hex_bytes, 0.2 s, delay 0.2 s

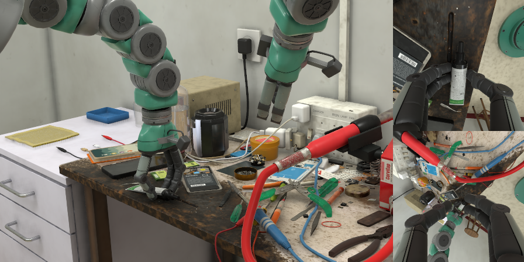R 117 269 1056, -13 84 54, -35 47 -81, 22, tips 0 -20 145, 12 19 147, -12 19 147. L -95 488 1253, -2 100 1, -71 0 -70, 23, tips 0 21 145, 12 -19 146, -12 -20 146. Camera 505, -1 28 96, 100 4 0

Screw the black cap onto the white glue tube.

8018017FF800800800D21800800800800800800800800800801800800800800800C808008D384780076282B80075782A
